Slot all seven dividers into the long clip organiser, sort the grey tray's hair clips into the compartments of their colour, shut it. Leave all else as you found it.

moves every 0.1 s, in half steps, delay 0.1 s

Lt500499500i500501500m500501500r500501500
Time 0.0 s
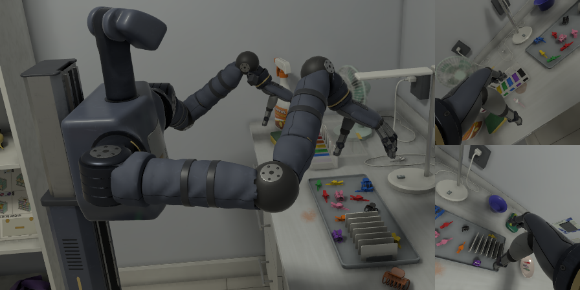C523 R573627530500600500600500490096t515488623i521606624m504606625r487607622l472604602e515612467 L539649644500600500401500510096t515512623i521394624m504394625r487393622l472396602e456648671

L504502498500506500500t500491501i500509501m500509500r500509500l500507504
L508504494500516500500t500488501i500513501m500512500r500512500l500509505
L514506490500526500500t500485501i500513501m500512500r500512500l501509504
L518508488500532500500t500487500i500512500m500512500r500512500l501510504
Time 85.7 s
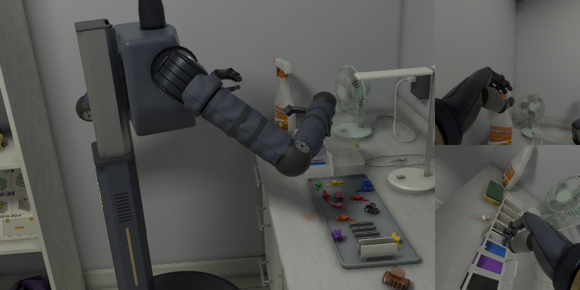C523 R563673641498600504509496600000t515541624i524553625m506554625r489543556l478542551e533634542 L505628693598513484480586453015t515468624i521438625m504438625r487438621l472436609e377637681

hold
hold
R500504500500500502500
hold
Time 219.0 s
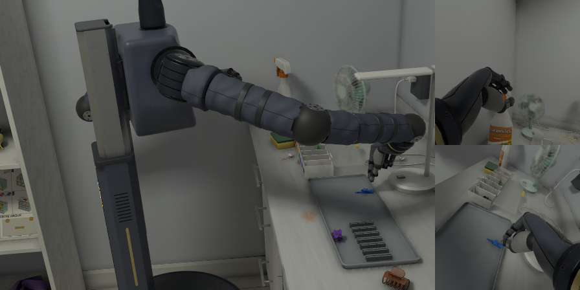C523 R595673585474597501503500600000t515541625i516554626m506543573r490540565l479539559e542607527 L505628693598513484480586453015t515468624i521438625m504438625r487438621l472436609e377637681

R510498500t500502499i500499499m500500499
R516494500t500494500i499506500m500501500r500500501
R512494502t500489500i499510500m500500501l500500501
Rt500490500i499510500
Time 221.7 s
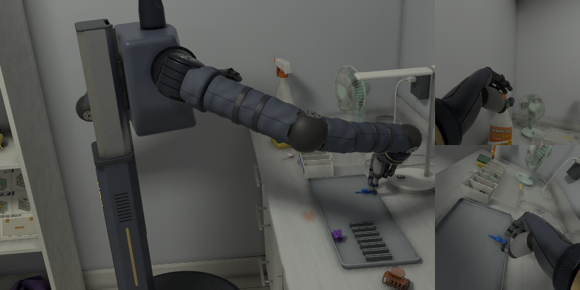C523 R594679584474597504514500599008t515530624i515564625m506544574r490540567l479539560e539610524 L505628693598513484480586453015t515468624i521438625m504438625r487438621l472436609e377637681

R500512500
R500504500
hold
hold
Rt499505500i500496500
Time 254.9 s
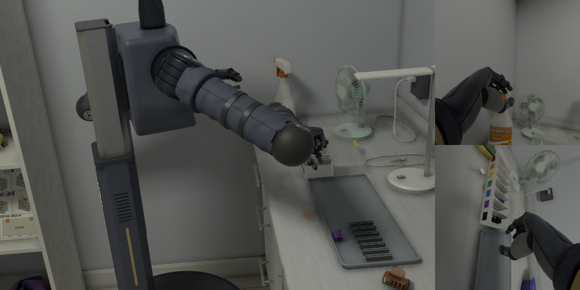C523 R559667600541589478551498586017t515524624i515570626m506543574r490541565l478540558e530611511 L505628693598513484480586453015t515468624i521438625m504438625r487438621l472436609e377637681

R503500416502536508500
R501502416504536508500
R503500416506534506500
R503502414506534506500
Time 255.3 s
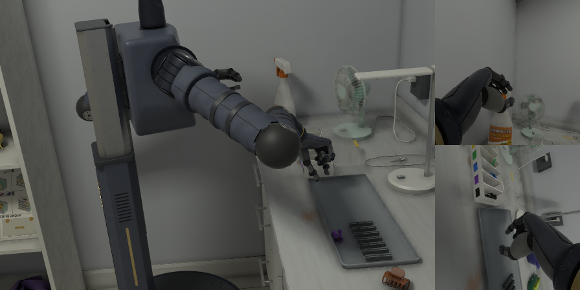C523 R558667581528592472572499569017t515524624i515570626m506543574r490540566l479540559e521607500 L505628693598513484480586453015t515468624i521438625m504438625r487438621l472436609e377637681

R503500414508536504500
R501500414508536504500
R501500414508534504500
R503500414508534504500
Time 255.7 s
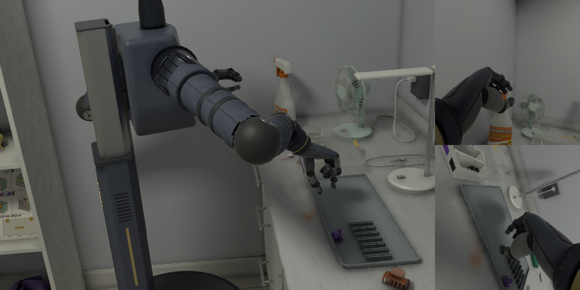C523 R558667563517594472588498548017t515524624i515570626m506543574r490540566l479540559e510599490 L505628693598513484480586453015t515468624i521438625m504438625r487438621l472436609e377637681

R503502414508536504500
R503502414508536504500
R501500412508536504500
R503500414508534502500
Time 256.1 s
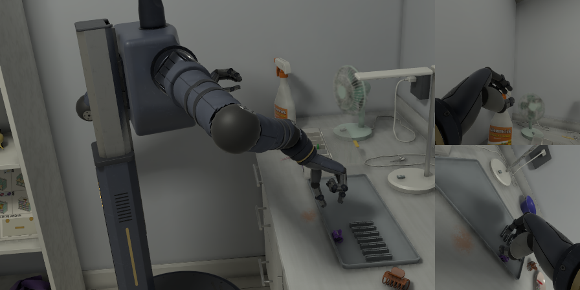C523 R558668544507596475597498523017t515524624i515570626m506543574r490540566l479540559e500589484 L505628693598513484480586453015t515468624i521438625m504438625r487438621l472436609e377637681

R501502424506530502500
R501506438506526504500
R501514458504518502500
R502520476500510500500
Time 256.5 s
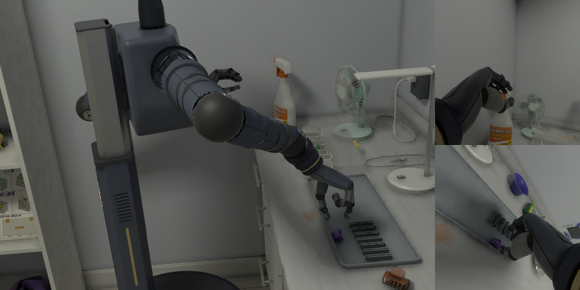C523 R558668529501598479600500501017t515524624i515570626m506543574r490540566l479540559e492582481 L505628693598513484480586453015t515468624i521438625m504438625r487438621l472436609e377637681

R500516490
R500506498500500500500
hold
hold
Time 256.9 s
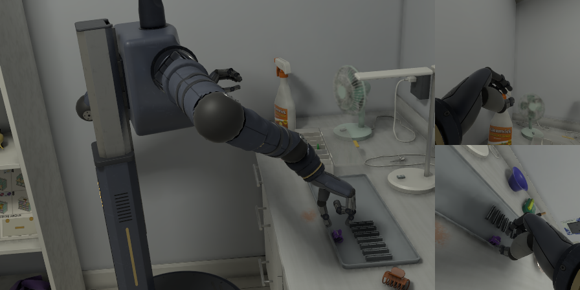C523 R558671527500598479600500499017t515524624i515570626m506543574r490540566l479540559e492582481 L505628693598513484480586453015t515468624i521438625m504438625r487438621l472436609e377637681

R500500500
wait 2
R498506502500492500500
R498512504500482500500
R498514504500478500500
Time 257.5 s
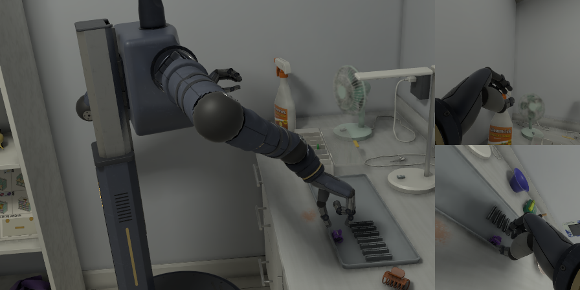C523 R558672527501598479600500503017t515524624i515570626m506543574r490540566l479540559e492582481 L505628693598513484480586453015t515468624i521438625m504438625r487438621l472436609e377637681

R500514504500480500500
R500514502500486500500
R500516502
R500518502500498500500
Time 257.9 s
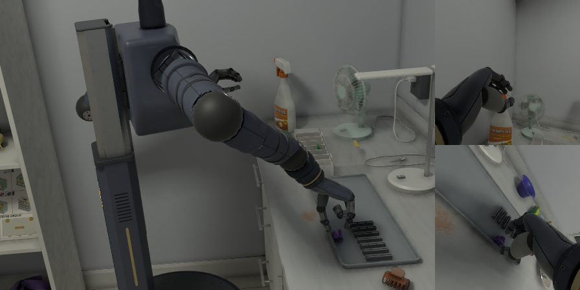C523 R558675528503598479599500515017t515524624i515570626m506543574r490540566l479540559e492581481 L505628693598513484480586453015t515468624i521438625m504438625r487438621l472436609e377637681

R500518502
R500512500
hold
hold
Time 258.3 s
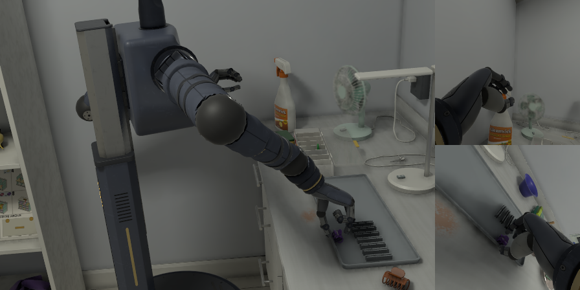C523 R558678528503598479599500516017t515524624i515570626m506543574r490540566l479540559e493583482 L505628693598513484480586453015t515468624i521438625m504438625r487438621l472436609e377637681

hold
Rt500505500i500494500
hold
Rt500505500i500494500
Rt499505500i500494500
Ri500494500
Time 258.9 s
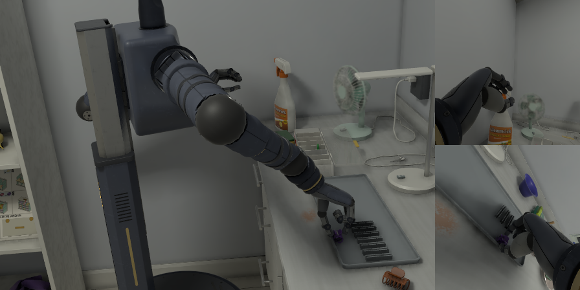C523 R558678528503598479599500516010t515529625i516564626m506544574r490540566l479540559e493583482 L505628693598513484480586453015t515468624i521438625m504438625r487438621l472436609e377637681

Rt500505500i501494500
Rt500505500i500495500
Rt501503499i501496499m500500499
R500494500m500500498r500500498l500500499
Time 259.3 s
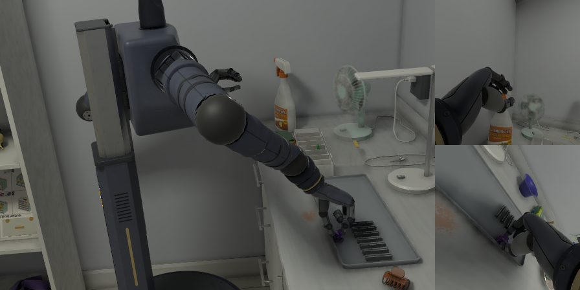C523 R558678528504598479599500516004t515532625i516559627m506544574r490540566l479540559e493583482 L505628693598513484480586453015t515468624i521438625m504438625r487438621l472436609e377637681

R500488500m500500497l500500498
R500480500t500503499r500500498
R498474500
R498470500
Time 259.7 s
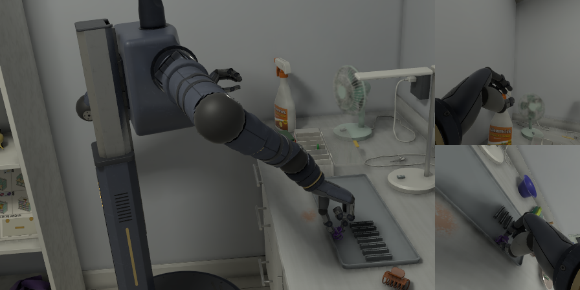C523 R559676528504598479599500516003t515532624i516558626m506544571r490540564l479540557e492582481 L505628693598513484480586453015t515468624i521438625m504438625r487438621l472436609e377637681

R500466500
R500474500e486492496
R500488500e492498498
Re496502498
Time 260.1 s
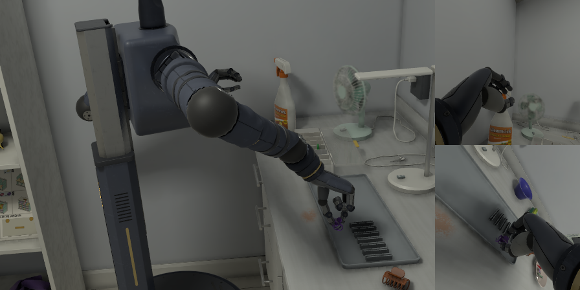C523 R558670528504598479599500516004t515532624i516558626m506544571r490540563l479540557e489579481 L505628693598513484480586453015t515468624i521438625m504438625r487438621l472436609e377637681

Ri500498499m500500499r500501499l500500499
hold
hold
R506488528
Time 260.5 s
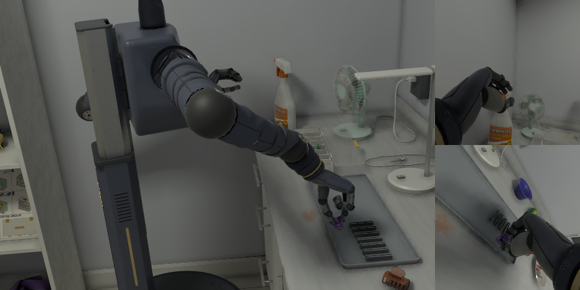C523 R558669528503598479599500516004t515532624i516558626m506544570r490541563l478540557e489579481 L505628693598513484480586453015t515468624i521438625m504438625r487438621l472436609e377637681

R513478556500502500500
R521482584500504500500
R526490602500506500500
R528496610500506502500
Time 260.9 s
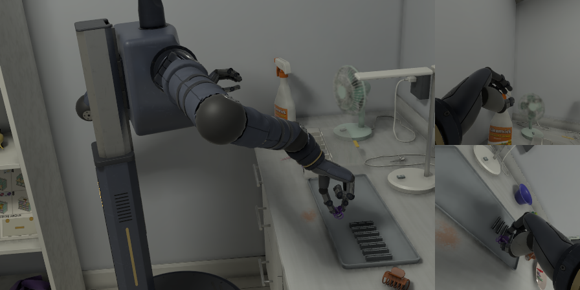C523 R561666538503598479599500514004t515532624i516558626m506544570r490541563l478540556e495585482 L505628693598513484480586453015t515468624i521438625m504438625r487438621l472436609e377637681

R526496608500504500500
R526494608500504500500
R526494608500506500500
R526496610500506500500e585554587
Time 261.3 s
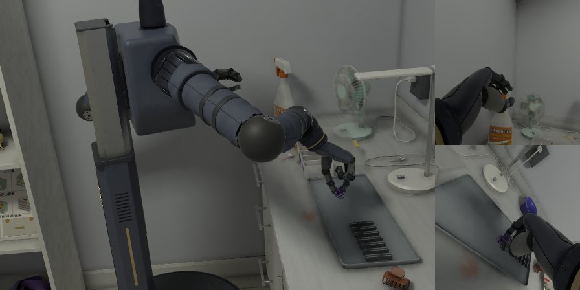C523 R567665562502598479599500511004t515532624i516558626m506544570r490541563l478540556e515600494 L505628693598513484480586453015t515468624i521438625m504438625r487438621l472436609e377637681

R526496610500506498500e580546595
R526494608e570540599
R526494608500504500500e562534603
R526494608500506500500e556526609
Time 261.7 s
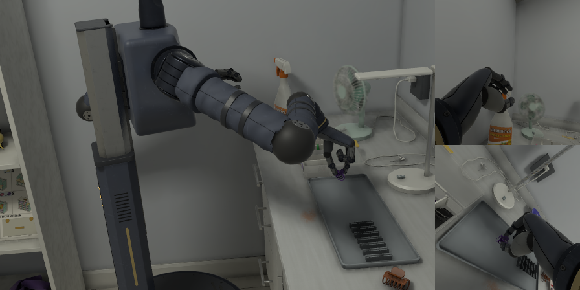C523 R572664585501598479600500506004t515532624i516558626m506544570r490541563l478540556e532611513 L506629693598513484480586453015t515468624i521438625m504438625r487438621l472436609e377637681

R522496608500506500500e546522611
R508498608500506500500e536520609
R488500606500506498500e526518608
R461502593500506498500t502503499
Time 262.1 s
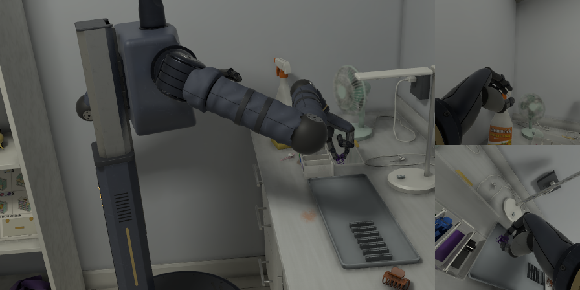C523 R576663608500598479600501502004t515532624i516558626m506544570r490541563l478540556e542616537 L506628693598513484480586453015t515468624i521438625m504438625r487438621l472436609e377637681

R441504575
R441506551500504500500
R453506533
R474504514
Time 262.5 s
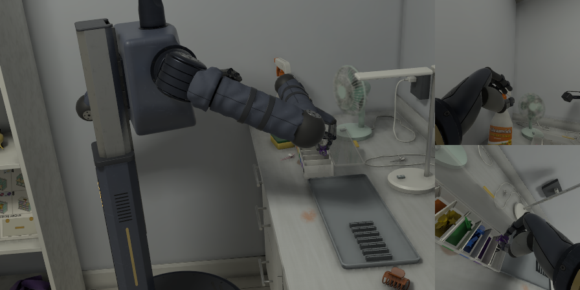C523 R566664625500598479600500498003t516532624i516558626m506544570r490541563l478540556e543621554 L505628693598513484480586453015t515468624i521438625m504438625r487438621l472436609e377637681

R490502504
hold
hold
Rt499503499
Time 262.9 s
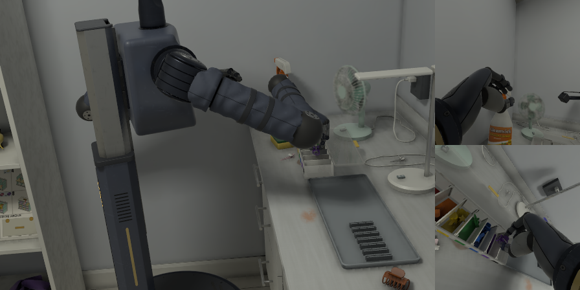C523 R563665627500598479600500498003t516532624i516558626m506544570r490541563l478540556e543622557 L505628693598513484480586453015t515468624i521438625m504438625r487438621l472436609e377637681

hold
hold
R500520500
R500542500
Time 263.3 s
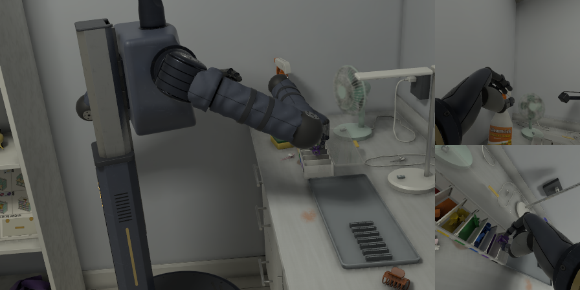C523 R563665627500598479600500498003t515533624i516558626m506544570r490541563l478540556e543622557 L505628693598513484480586453015t515468624i521438625m504438625r487438621l472436609e377637681

R500548500e492514498
R500542500e494510498
R500534500
R498526500
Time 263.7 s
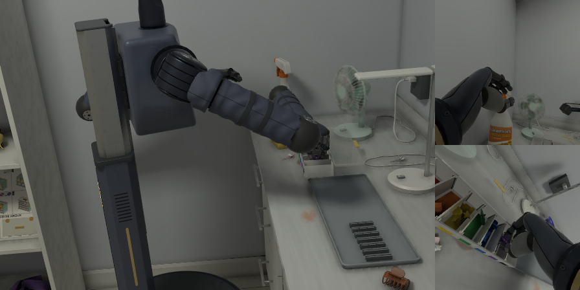C523 R563675627499598479600500498003t515533624i516558626m506544570r490541563l478540556e541625557 L505628693598513484480586453015t515468624i521438625m504438625r487438621l472436609e377637681

R500514500
hold
hold
hold
R500496500t500501500i500499500
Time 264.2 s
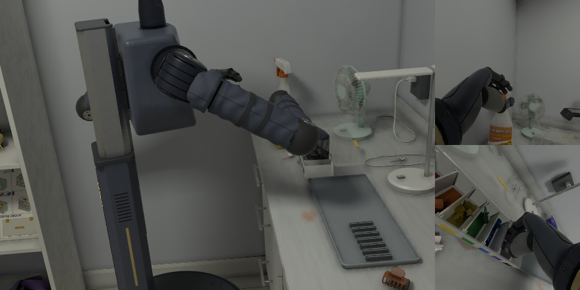C523 R563677627499598479600500498003t515533624i516558626m506544570r490541563l478540556e540626557 L505628693598513484480586453015t515468624i521438625m504438625r487438621l472436609e377637681

R500492500t500501500i500499500
R500492500t500498500i500501500
R500490500t500497500i500503500
R500478500t500496500i499504500
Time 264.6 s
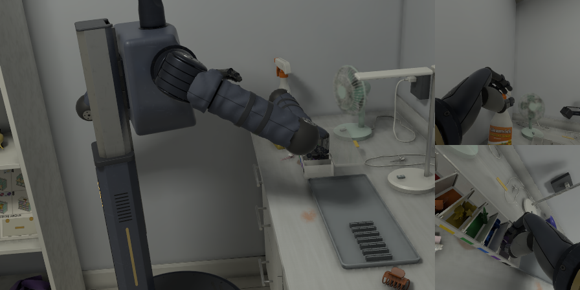C523 R563676627499598479600500498005t515531624i516559626m506544570r490541563l478540556e540626557 L505628693598513484480586453015t515468624i521438625m504438625r487438621l472436609e377637681

R500466502502500500500t500496500i499507500m500500501r500500501l500500501
R504458520508500496500t500498500m500500502r500500502l500500502
R509460544514500494500m500500502
R513474570520500490500m500500502r500500502e505494540
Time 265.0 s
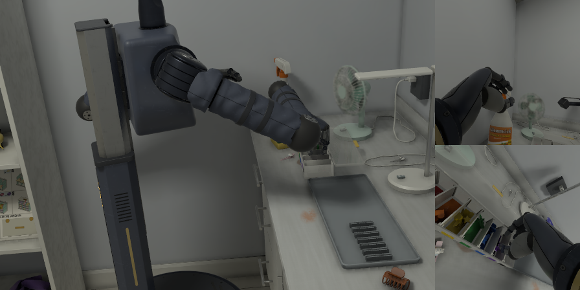C523 R563669630501599483600498498012t515527624i515566626m506544572r491541564l478540558e542624557 L505628693598513484480586453015t515468624i521438625m504438625r487438621l472436609e377637681

R515492582524498488500m500500502l500500501e501500544
R513504570520498490500r500499501
R509508548514500492500
R504508522508500496500
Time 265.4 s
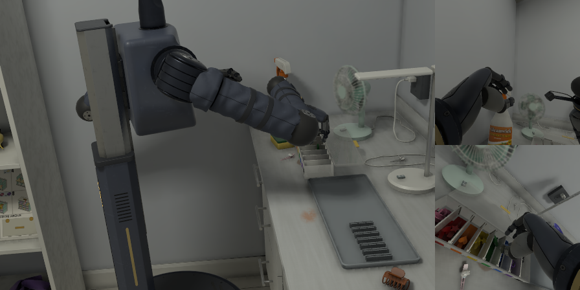C523 R567667646509600497600491498013t515527624i515567626m506544574r491540566l478540559e542624566 L505629693598513484480586452015t515468624i521438625m504438625r487438621l472436609e377637681

R500504506504500498500
hold
hold
hold
R502512500t500504500i500495500
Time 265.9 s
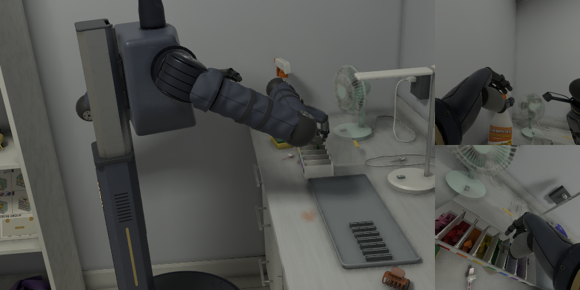C523 R567668648510599500599490497013t515527624i515567626m506544574r491540566l478540559e541625567 L505628693598513484480586453015t515468624i521438625m504438625r487438621l472436609e377637681

R502524500
R502526500t500504500
R500522500t501508498i502490497m500500499l501500500
R498520500t500501500i500499499m500500501l501499501
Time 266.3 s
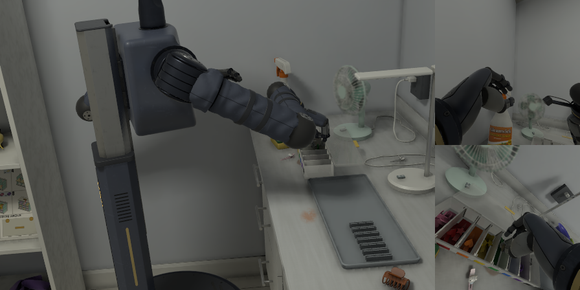C523 R567672648510599500599490497007t515531624i515562626m506544574r491540566l478540559e540627567 L505628693598513484480586453015t515468624i521438625m504438625r487438621l472436609e377637681

R496518500m500500501
R490512500i499504501
R484506500
R480502500
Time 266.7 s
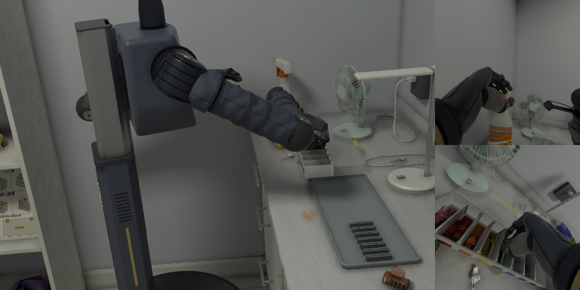C523 R566675648510599500599490497004t515532624i516560625m506544575r491540566l479539560e539629567 L505628693598513484480586453015t515468624i521438625m504438625r487438621l472436609e377637681

R478502498e500500500
R478502498
R484498498i499501501
R490484500
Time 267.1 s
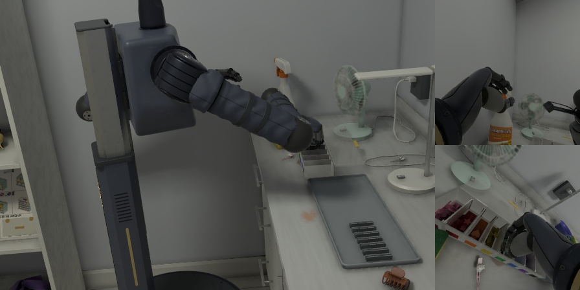C523 R562676648510599500599490497005t515532624i516561625m506544575r491540566l479539560e539629567 L505628693598513484480586453015t515468624i521438625m504438625r487438621l472436609e377637681

R496468500
R502458498
R502460498i500500499
R502474498
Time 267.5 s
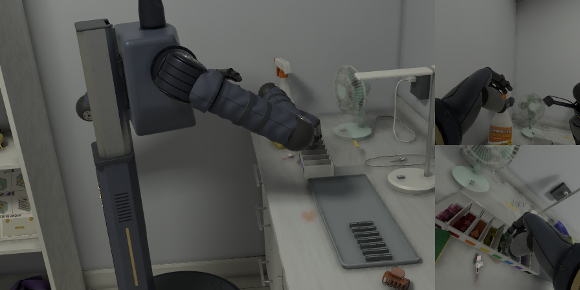C523 R561670647510599500599490497006t515532624i515562626m506544575r491540566l479539560e539628567 L505628693598513484480586453015t515468624i521438625m504438625r487438621l472436609e377637681

hold
hold
hold
hold
R524492502500500510500t500491500i500510500
